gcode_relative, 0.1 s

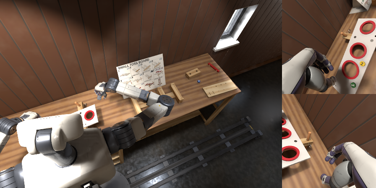R 494 -232 301, 0 0 -100, 87 48 0, 34, tips 15 23 124, 23 71 125, 6 71 125, -10 40 66, -21 39 60. L 455 190 302, 0 0 -100, -81 59 0, 14, tips 15 -32 124, 21 -62 125, 4 -62 125, -12 -62 121, -27 -64 109. Base. Camera -197 -129 1362, 47 -28 -84, -43 -90 6

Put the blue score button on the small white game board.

T1 G91 G1 X0.0 Y0.0 Z0.0 A0.0 B0.0 C0.0 S33.1
T2 G91 G1 X0.0 Y0.0 Z0.0 A0.0 B0.0 C0.0 S14.9
M100 (base) 0.1 -13.0 -0.1
